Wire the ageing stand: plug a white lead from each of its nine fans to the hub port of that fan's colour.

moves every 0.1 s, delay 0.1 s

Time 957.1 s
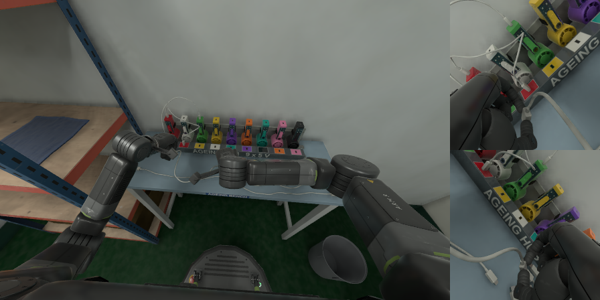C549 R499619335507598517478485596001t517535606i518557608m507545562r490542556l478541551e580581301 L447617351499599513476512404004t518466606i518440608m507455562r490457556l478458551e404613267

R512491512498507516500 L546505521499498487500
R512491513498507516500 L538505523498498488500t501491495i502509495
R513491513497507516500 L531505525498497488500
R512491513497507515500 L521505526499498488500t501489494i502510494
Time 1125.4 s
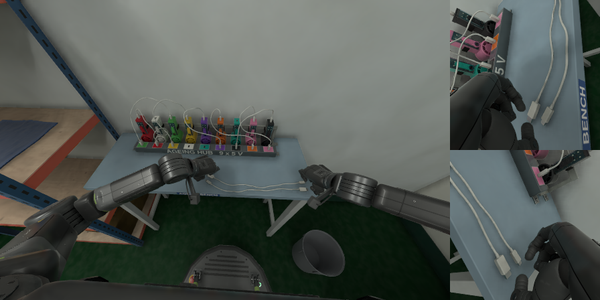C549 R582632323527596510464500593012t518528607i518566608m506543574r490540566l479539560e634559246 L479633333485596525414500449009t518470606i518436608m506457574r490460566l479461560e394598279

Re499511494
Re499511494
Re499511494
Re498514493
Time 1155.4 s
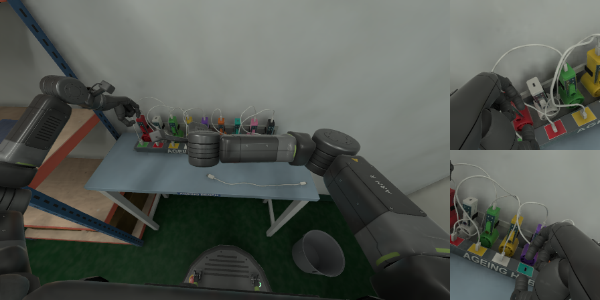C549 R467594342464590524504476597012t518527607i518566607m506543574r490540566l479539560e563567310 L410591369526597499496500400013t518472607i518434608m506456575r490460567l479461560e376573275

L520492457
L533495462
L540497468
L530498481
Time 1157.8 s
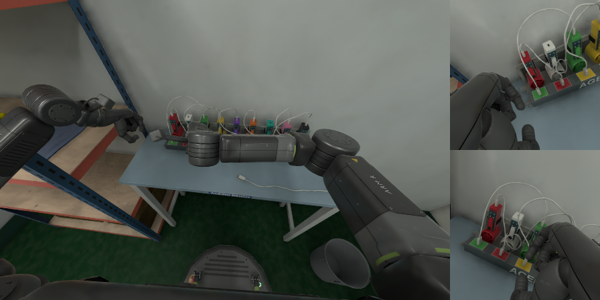C549 R467594343463590524505476597012t518527607i518566607m506543574r490540566l479539560e563567310 L424588346527596498496499400013t518472607i518434608m506456575r490460566l479461560e368568262

hold
hold
hold
R505482511498497499500t499498500i499502500 L503501500507500496500t500498500i500501500
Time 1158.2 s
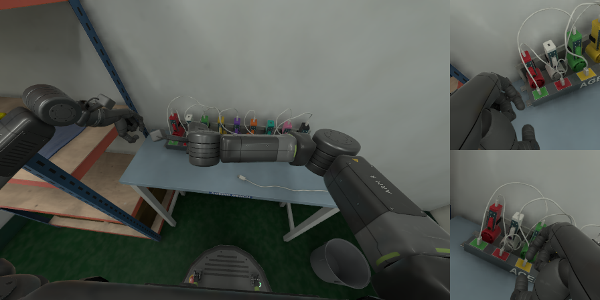C549 R467594343463590524505476597012t518527607i518566607m506543574r490540566l479539560e563567310 L424588346526596498496499400013t518472607i518434608m506456575r490460566l479461560e368568262

R510466523497495498500 L505504500514500493500t500496498i500504498m500500499l500500499
R514458532496494498500t500498500 L508505500519500491500t500498500i500503500l499500500
R513465534495493498500t500499500e508473503 L509504500519500491500t500498499i500503499
R513472539495493497500 L509504501519500490500t500494498i501506498m500500497r500500498l500499498
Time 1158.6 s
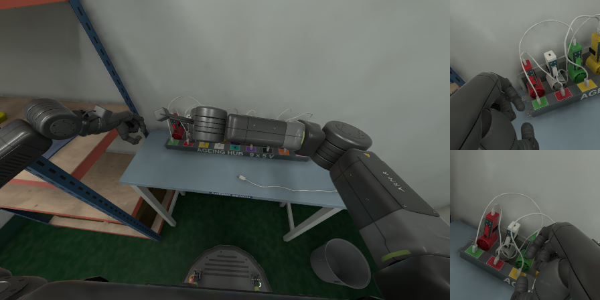C549 R470584350464591519499479598015t517526607i517568607m506543574r490540566l479539560e566561311 L426589347534593513496515401009t518470606i518436607m506456574r490460566l479461559e365564253

R512479543495493497500 L508504501518500491500t500501500i500501500m500500501r500500501l501500500
R512487545495494497500 L507502500512501494500t500497499i500504499m500500499r500500499l501500499
R511492546495494497500 Lt500503502i500497502m500500502r500500501l500500501
R511496546496494496500 L501498500501500499500i500498501l500500501
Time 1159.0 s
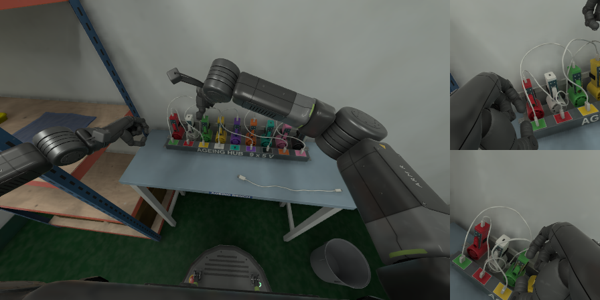C549 R475575367467594508489487599015t517525606i517568607m506543574r490540566l479539560e566553312 L429591349544584533499537407005t518468605i518439607m507457573r490460566l479461559e363555246

R510500544496495496500
R510506541496496497500
R508510537496496497500e468493501
R506516532497496497500e467490500
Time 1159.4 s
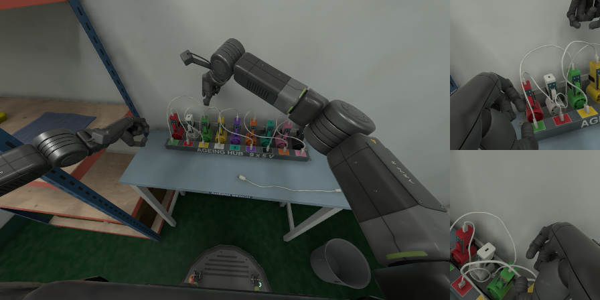C549 R479576387472596498480496598015t517525606i517568607m506543574r490540566l479539560e555549313 L429591349544583533499538407008t518469606i518437608m507457574r490460566l479461560e363554246

R504517526497497498500e466488498
R503512515e478493498
hold
Ri499506501
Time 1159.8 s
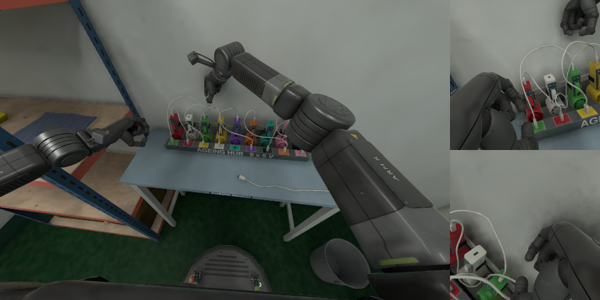C549 R480581395474596494476499597013t517525606i518563607m506543574r490540566l479539560e547546313 L429590349544583534499538407008t518469607i518437608m507456574r490460566l479461560e363555247

Ri499507501
R505503505498501499500i499508501
Ri498509501
Ri498510501
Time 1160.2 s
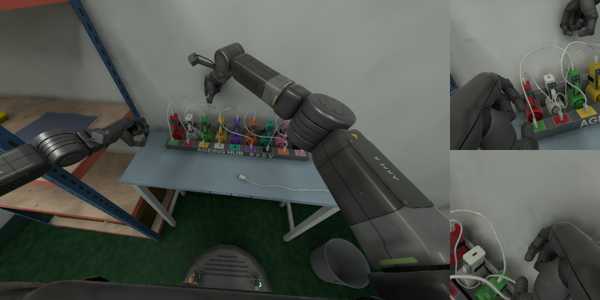C549 R479581395474596496476498597013t517525606i518564607m506543574r490540566l479539560e547546313 L429590349544583534499538407008t518469607i518437608m507456574r490460566l479461560e363555247

Ri498511501
Rt500499500i498512501
R505503507t499494500i497519500
R505503508498501500500t498489503i496527501
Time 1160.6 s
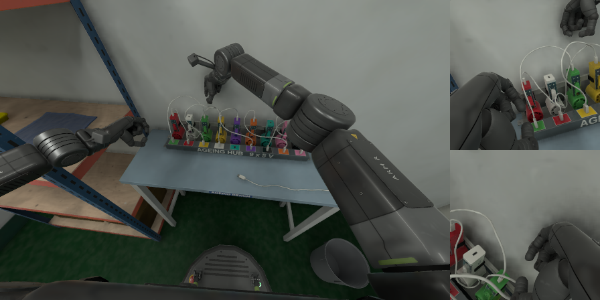C549 R479581395474597496476498597014t517525606i518565607m506543574r490540566l479539560e547546314 L429590349544583534499538408008t518469607i518437608m507456574r490460566l479461560e363555247

R505503510t497486509i496533505
R505503514498501500500t498489508i496534504e487493497
R505502516498501500500i498535502
R505502517t499498502i499534498
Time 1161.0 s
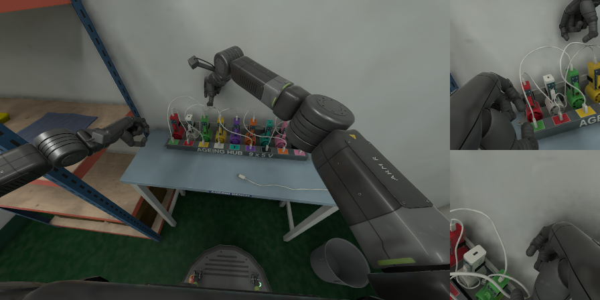C549 R479582397473596498475495597035t514511615i515578616m506543574r490540566l479539560e546547315 L429590350544583534499538408008t518469607i518437608m507456574r490460566l479461560e362555249

R505501518497501500500i499532495
R499503507499500500500t501500501i501529493
Rt501500500i501527492
R501501507i502522492
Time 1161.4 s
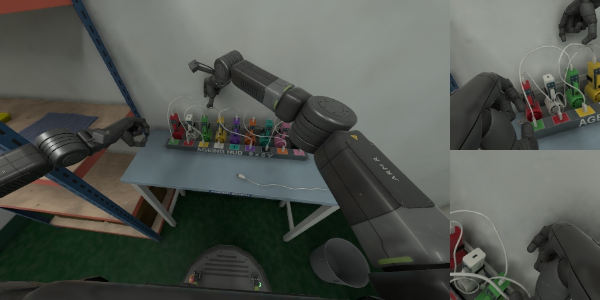C549 R478583397471596502476490596042t514510616i513590619m506543574r490540566l479539560e548548315 L428591350544583534499538407008t518469607i518437608m507456574r490460566l479461560e362556249

Ri502517493
Ri503516493
Ri502516494
R504499509i502516494
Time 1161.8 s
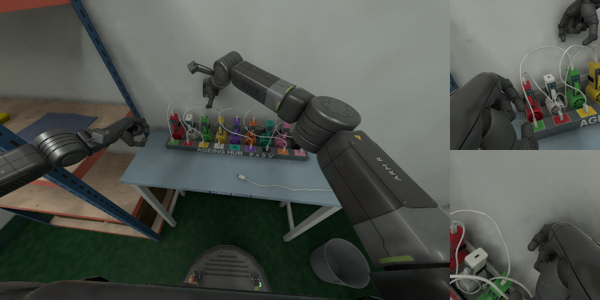C549 R477583396472596502476491597041t515510616i514587617m506543574r490540566l479539560e550548315 L429590350544583534499538408008t518469607i518437608m507456574r490460566l479461560e362555248

R504499507
Ri502517495
R505499506i502516495
Ri502515496
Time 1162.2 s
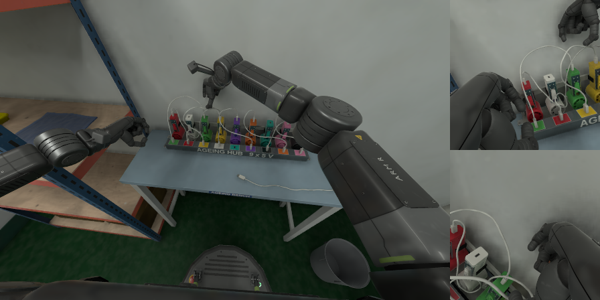C549 R478583395472596501476491597041t515510616i515587616m506543574r490540566l479539560e551548314 L429590349544583534499538407008t518469607i518437608m507456574r490460566l479461560e362555248

R504498505i501514496
R504498504i500513497
R504498503i500512497
R504498503i499510498
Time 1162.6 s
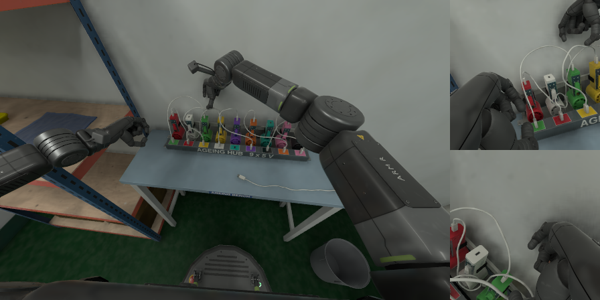C549 R478583394472596500475493597042t515510616i516590615m506543574r490540566l479539560e552548314 L429591349544583534499538407008t518469607i518437608m507456574r490460566l479461560e363555247

Rt501505492i500492492
R504497503498502499500t502511491i501483492e495492500
R505497503498503498500t502511492i501483493e494489500
R505497501498504498500t501510497i500488498e496489500
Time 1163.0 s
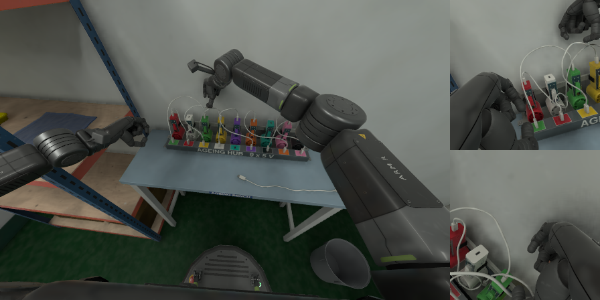C549 R479583393473596500476494597028t516517608i517577609m506543574r490540566l479539560e553547313 L429591349544583533499538407008t518469607i518437608m507456574r490460566l479461560e363555246

R505499499498504498500t501510499i499495500e496493500
R504499498498503499500i500495500
R502498497498502499500t500502500i500499500
R502498497499503499500t500501498i501492497m500500498r500500498l500500498
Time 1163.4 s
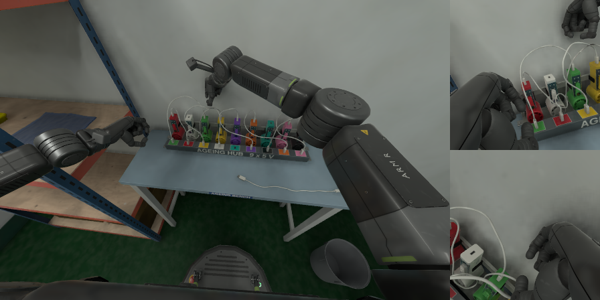C549 R480582393475597499480496598013t517528607i517567608m506543574r490540566l479539560e552543312 L429591349544583533499538407008t518469607i518437608m507456574r490460566l479461560e363555246

R501500497t501508496i503486494m500500497r500500497l500500497
R503504499t502515493i504481491m500500497r500500497l501500497
R504510500t500500501i499503502m500500502r500500501l500500501
R504514501t500495503i498510505
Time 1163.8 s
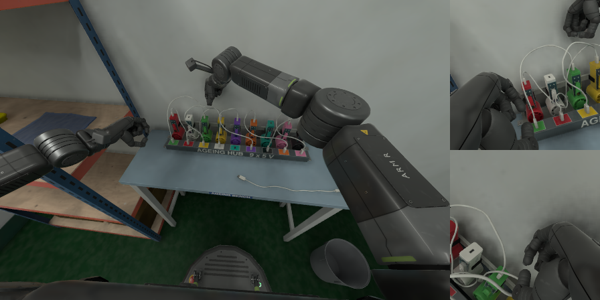C549 R481584393476597499482497598000t518537602i522552601m506543572r490540563l479539557e552543313 L429591349544583533499538407008t518469607i518437608m507456574r490460566l479461560e363555246

R503516500
R502516499i498505502
R502517498i499501501
R502517498500500500500i499500500
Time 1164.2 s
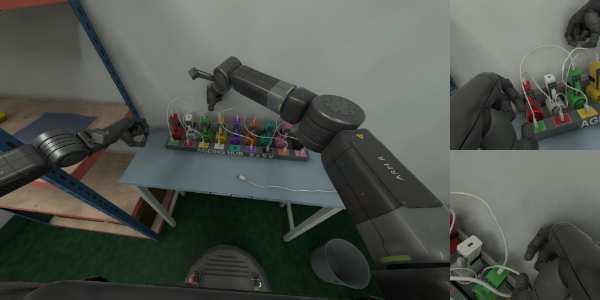C549 R481590393476597499482497598009t518529606i519565608m506543575r490540566l478539559e553547313 L429591349544583533499538407008t518469607i518437608m507456574r490460566l479461560e363555246

R502518498
R502518499
R502514499
R502507499
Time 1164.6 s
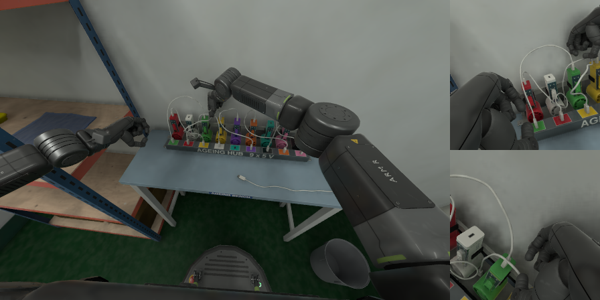C549 R482598393476597498482497598010t518529606i518564608m506543575r490540566l478539559e553551313 L429591349544583533499538407008t518469607i518437608m507456574r490460566l479461560e363555246

hold
hold
hold
hold
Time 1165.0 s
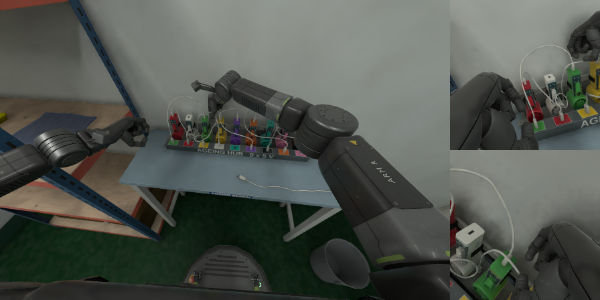C549 R482599393476597499482497598010t518529606i518564608m506543575r490540566l478539559e553552312 L429591349544583533499538407008t518469607i518437608m507456574r490460566l479461560e363555246

hold
R502498498
hold
hold
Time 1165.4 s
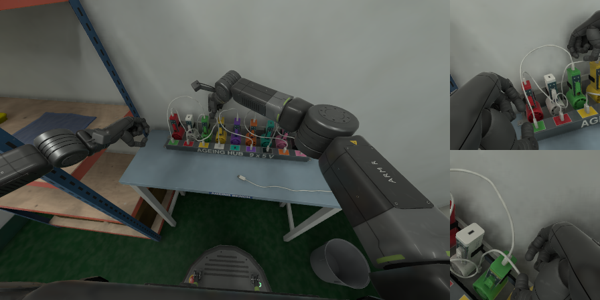C549 R482599393476597499482497598010t518529606i518564608m506543575r490540566l478539559e553552312 L429591349544583533499538407008t518469607i518437608m507456574r490460566l479461560e363555246

hold
R500498495500502500500t500499500i500501500
R499498491500503500500t499499500
R500502491
R501507494500501501500
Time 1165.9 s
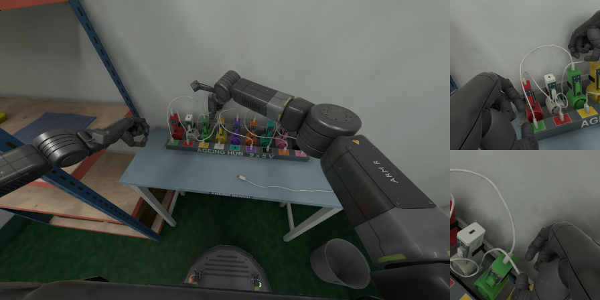C549 R482599392476597499484497599010t518529606i518565608m506543575r490540566l478539559e555552312 L429591349544583533499538407008t518469607i518437608m507456574r490460566l479461560e363555246

R501513497500501501500
R502515500
R502513500l500500502
hold
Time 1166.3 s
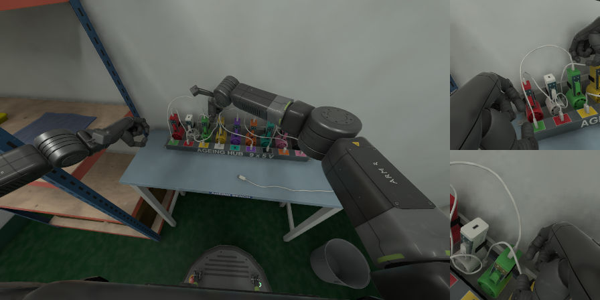C549 R481602391476597500485497599011t517528606i518565608m506543575r490540566l479539558e556554313 L429591349544583533499538407008t518469607i518437608m507456574r490460566l479461560e363555246

hold
Rl499500503
Rl499500504
Rr500501501
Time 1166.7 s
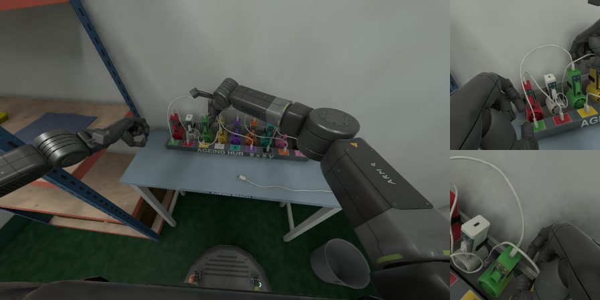C549 R481603391476597500486496599011t517528606i518565608m506543575r490540566l480539558e556554313 L429591349544583533499538407008t518469607i518437608m507456574r490460566l479461560e363555246

Rl499500504
hold
R503502501t501504500i500496500r500500499l499500501
R503499500i500495500
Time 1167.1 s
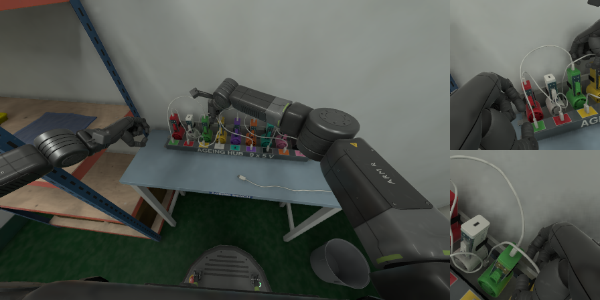C549 R481604391476597500486496599011t517528606i518565608m506543575r490541567l480539560e555554313 L429591349544583533499538407008t518469607i518437608m507456574r490460566l479461560e363555246

R502495500t500504500l499500500
R502492500t500503500i501495500
R501492500i501495500
Rt500502500i500495500
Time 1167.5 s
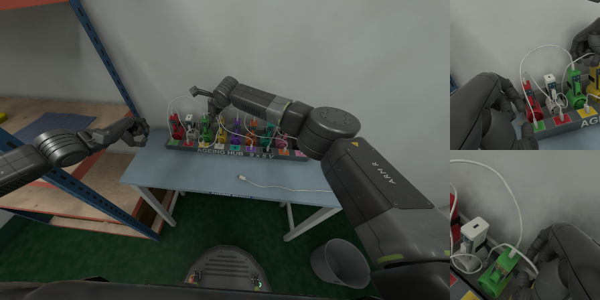C549 R481602390476597500486497599004t517532606i518561608m506543575r490540566l479539559e555554313 L429591349544583533499538407008t518469607i518437608m507456574r490460566l479461560e363555246

Rt500502500i500495500
Rt500503500i500495500
R500496498t500503500i501495500
R499489499t500503500i501495499
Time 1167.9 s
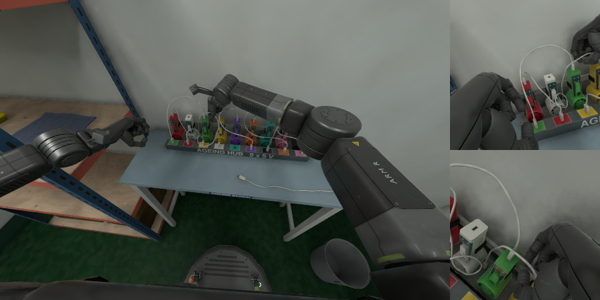C549 R481601390476597499486497599000t517535606i519555608m506543574r490540566l478539560e555553312 L429591349544583533499538407008t518469607i518437608m507456574r490460566l479461560e363555246

R499482499t500503500i501495499
R497479499t500504500i500496499
R496478498501500500500t500504500i500497499
R495477498502500501500t500505500
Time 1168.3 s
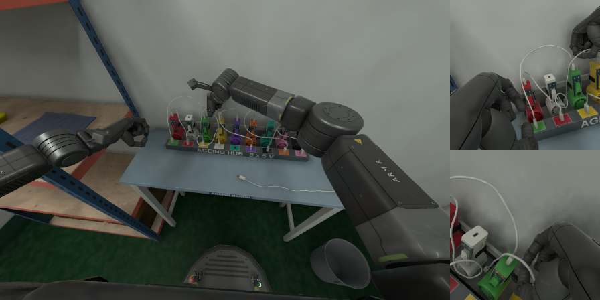C549 R480596390475597499486497599000t517538607i519550608m506543574r490540566l478539560e555551313 L429591349544583533499538407008t518469607i518437608m507456574r490460566l479461560e363555246

R494476498503500501500t500505499
R494476498503500501500t500506499e495486501
R492476498503500502500
R492476498503500502500t501507498
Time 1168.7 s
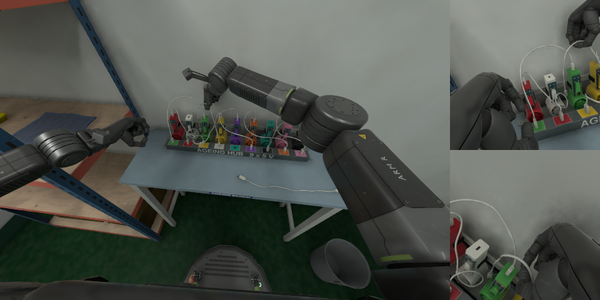C549 R477587390474597503486494599000t517540608i519551609m506543575r490540566l478539560e554546313 L429591349544583533499538407008t518469607i518437608m507456574r490460566l479461560e363555246

R492476498504499502500t501503498i500498498
R493474498504499502500t502510493i502491493m500500498r500500498l501501498
R494477498504500502500t504517488i504485488m500500497r500500497
R496485498t504520485i504482485l501501497
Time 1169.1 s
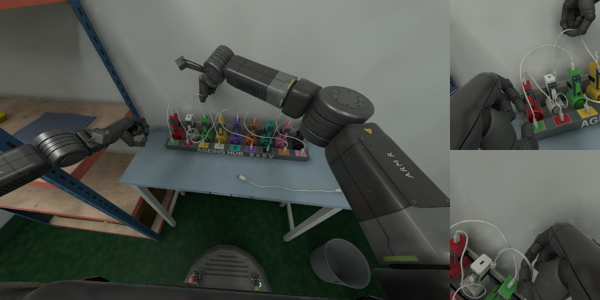C549 R474577390472596507485488598000t517541608i519551609m506543574r490541566l479539559e553542312 L429591349544583533499538407008t518469607i518437608m507456574r490460566l479461560e363555246

Ri504482486m500500497r500500497l500500497
Rm500500497r500500497
Rm500500497l500500498
Rm500500497r500500497l501501498
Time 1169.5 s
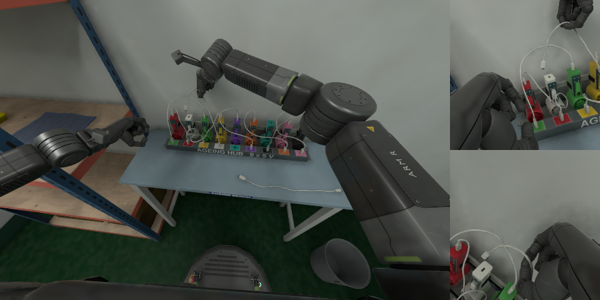C549 R472574390471595509486486598000t517542607i519551608m506543570r490540562l479540556e553541312 L429591349544583533499538407008t518469607i518437608m507456574r490460566l479461560e363555246

Rm500500497l501501498
Rm500500497r500500497l500501498
Rm500500497l500500498
Rm500500497r499501498l500500498
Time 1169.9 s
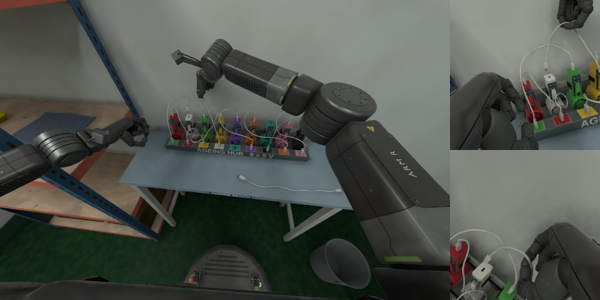C549 R472574390471595509486486598000t517542607i519551608m506544567r491540559l479541553e553541312 L429591349544583533499538407008t518469607i518437608m507456574r490460566l479461560e363555246

Rl500501498
Rm500501498
Rr500501499
hold
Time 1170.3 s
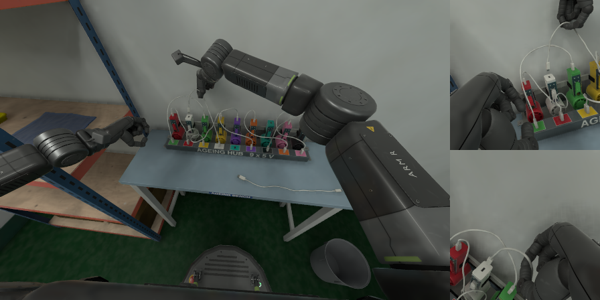C549 R472574390471595509486486598000t517542607i519551608m507544564r490541557l478541551e553541312 L429591349544583533499538407008t518469607i518437608m507456574r490460566l479461560e363555246

Rm500501499r500501499
Rr500501499
hold
hold
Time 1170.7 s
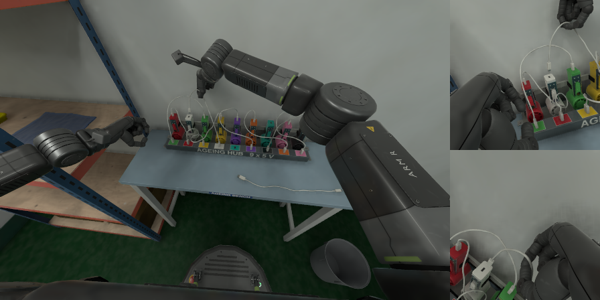C549 R473574390471595509486486598000t517542607i519551608m506545563r490542556l478542551e553541312 L429591349544583533499538407008t518469607i518437608m507456574r490460566l479461560e363555246

hold
hold
hold
hold
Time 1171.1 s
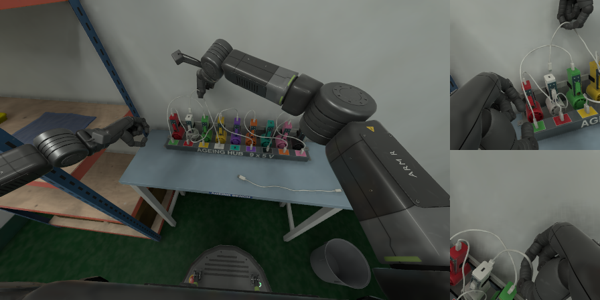C549 R473574390471595509486486598000t517542607i519551608m506545562r490543556l478542551e553541312 L429591349544583533499538407008t518469607i518437608m507456574r490460566l479461560e363555246

hold
hold
hold
hold
hold
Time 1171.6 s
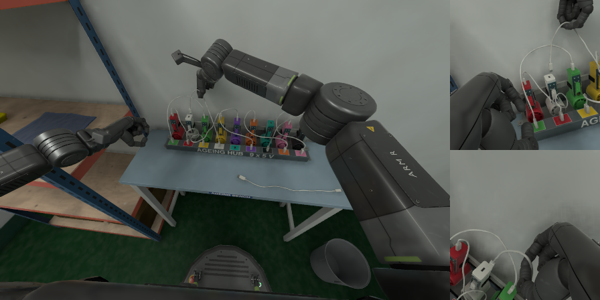C549 R472574390471595509486486598000t517542607i519551608m506545562r490543556l478542551e553541312 L429591349544583533499538407008t518469607i518437608m507456574r490460566l479461560e363555246

R498498493500496501500 L504498505497498498500
R495499487500492501500 L507498511494496495500
R493499483500490501500 L510498515492495493500
R493499484500490501500 L510498515492494493500
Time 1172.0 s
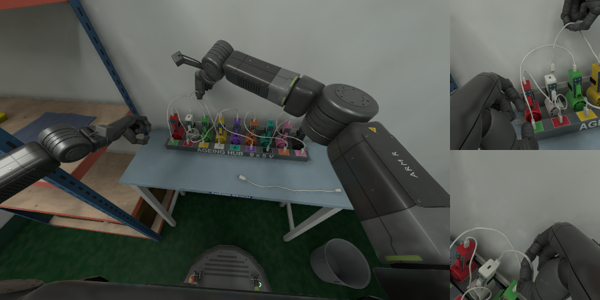C549 R471574387470595507479486597000t517542607i519551608m506545562r490543556l478542551e554541312 L431591352547583530504533406008t518469607i518437608m507456574r490460566l479461560e364563248

R494499484500491501500 L510498514492494493500
R496499484500491501500e507500500 L509498513493495494500
R497499483499492501500 L506498508495497496500
R498498483499492501500
